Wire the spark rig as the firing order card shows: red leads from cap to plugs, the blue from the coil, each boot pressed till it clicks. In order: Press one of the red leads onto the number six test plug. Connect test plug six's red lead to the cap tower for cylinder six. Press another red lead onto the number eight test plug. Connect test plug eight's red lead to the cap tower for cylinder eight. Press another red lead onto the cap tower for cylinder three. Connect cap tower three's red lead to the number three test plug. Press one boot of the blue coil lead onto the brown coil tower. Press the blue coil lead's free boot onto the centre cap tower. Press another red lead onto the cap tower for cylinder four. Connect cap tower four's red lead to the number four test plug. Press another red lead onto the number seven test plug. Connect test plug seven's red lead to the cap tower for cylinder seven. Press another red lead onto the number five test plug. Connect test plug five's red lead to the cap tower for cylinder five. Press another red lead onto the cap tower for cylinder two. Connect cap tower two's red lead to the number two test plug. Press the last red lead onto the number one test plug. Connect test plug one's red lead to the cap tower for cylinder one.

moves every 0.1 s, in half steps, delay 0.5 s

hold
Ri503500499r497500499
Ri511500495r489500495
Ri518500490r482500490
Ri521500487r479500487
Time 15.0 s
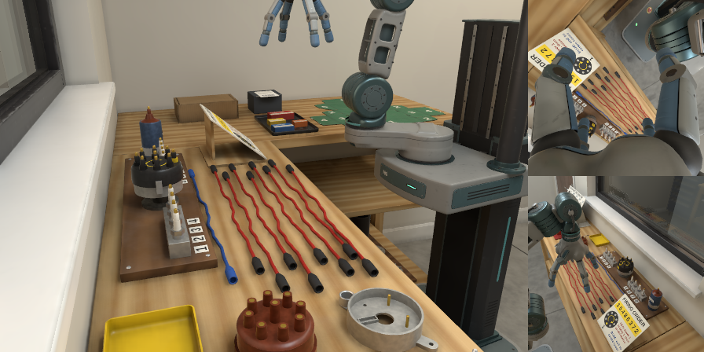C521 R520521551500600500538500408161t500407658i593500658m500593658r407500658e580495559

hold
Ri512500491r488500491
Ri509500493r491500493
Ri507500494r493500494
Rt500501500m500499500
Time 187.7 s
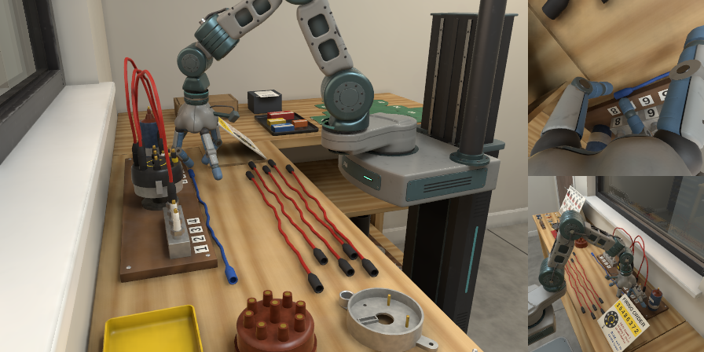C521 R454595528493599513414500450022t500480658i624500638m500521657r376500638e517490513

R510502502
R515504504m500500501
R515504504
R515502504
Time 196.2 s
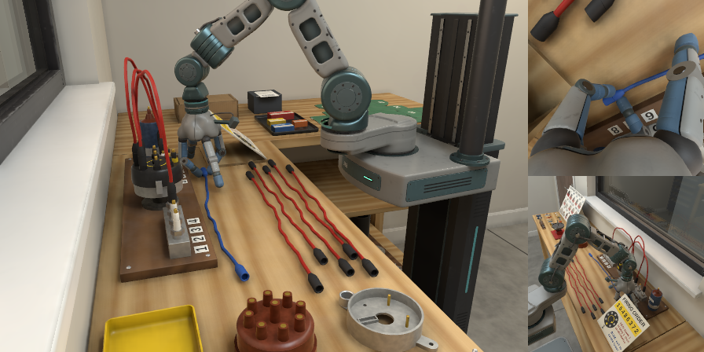C521 R458601527503600504410505457010t500486656i615500646m500514656r385500646e512492516

Rr497500498e493494523
Ri501500499r498500499e493496523
Ri497500501r501500501e494496525
R500500500i496500502r501500500e496496524
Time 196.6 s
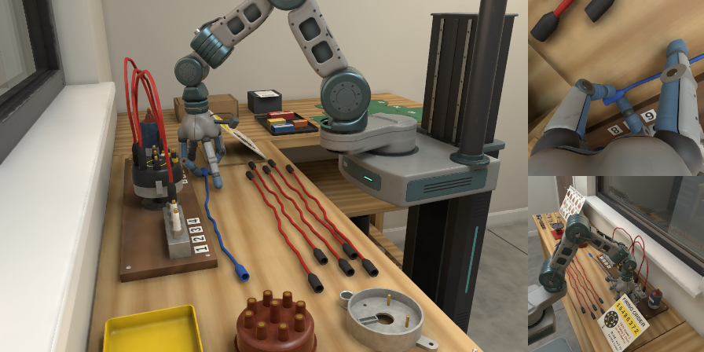C521 R458601527503600504410505457010t500486656i606500652m500514656r394500652e512492517

R497482495i495500503r498500499e506494517
R491460486i495500503
R485438478
R483426475
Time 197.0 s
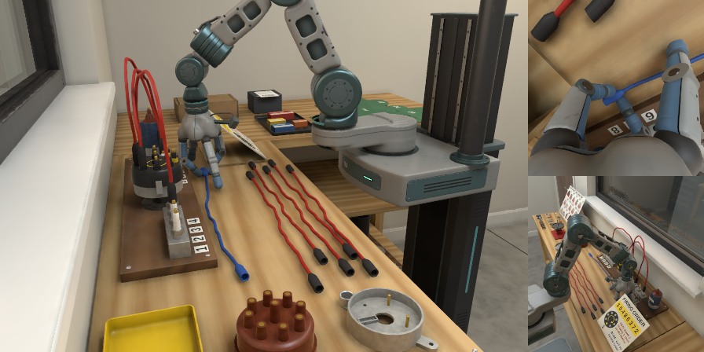C521 R458601527503600504410505457010t500486656i607500652m500514655r392500651e511490522

R487418482
R497416493500502500500
R521416521499512503500
R545418552499526507500
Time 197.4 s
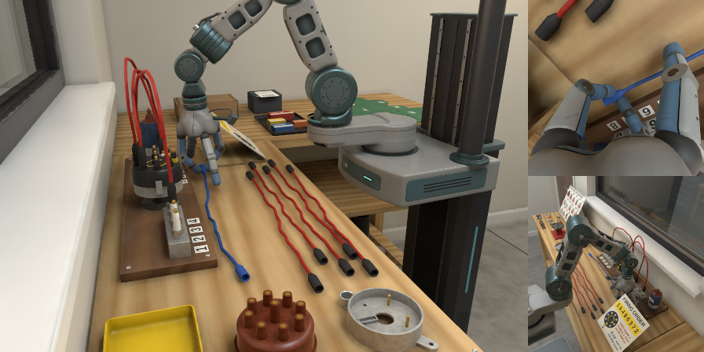C521 R457597526504600504410505457010t500486656i601500654m500514656r392500651e512489525

R560420571498534510500
R565422575497538508500
R565422575497540508500
R563422576499540507500
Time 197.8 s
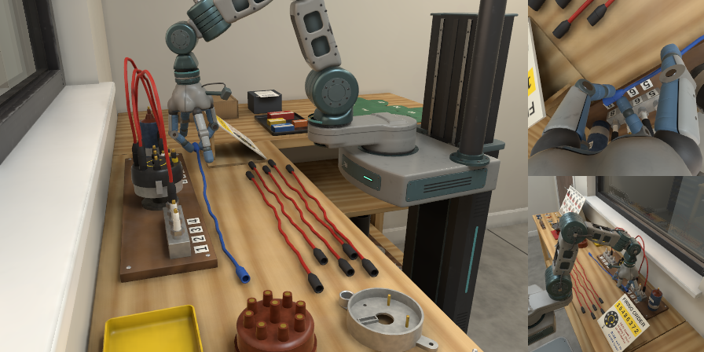C521 R455580522503600504410505458010t500486656i599500655m500514656r391500650e518487524

R566422577499540507500
R565422575500536509500
R560428569501526506500
R548440559502512504500
